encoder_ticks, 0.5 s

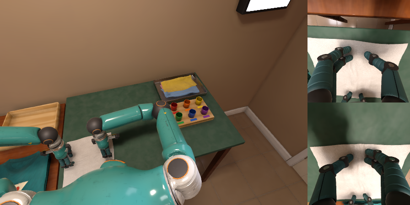R joints 92 25 -72 109 79 -93 -84, 342 50 868, -1 0 -100, -100 -8 1, 27, tips 0 -22 145, 12 23 147, -12 20 147. L joints 123 79 -124 136 -93 56 80, 332 241 867, -1 1 -100, 100 6 -1, 28, tips 0 22 145, 12 -26 147, -12 -22 147. Torso joints 449. Base. Camera -84 -125 1685, 65 -12 -75, -20 -98 -1
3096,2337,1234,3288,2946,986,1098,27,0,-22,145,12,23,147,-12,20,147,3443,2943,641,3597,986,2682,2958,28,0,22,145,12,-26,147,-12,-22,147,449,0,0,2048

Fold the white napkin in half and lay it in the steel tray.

3098,2337,1235,3271,2944,989,1083,11,0,-14,143,12,16,145,-12,14,145,3441,2940,645,3579,994,2681,2941,16,0,15,144,12,-18,145,-12,-15,145,448,0,0,2048
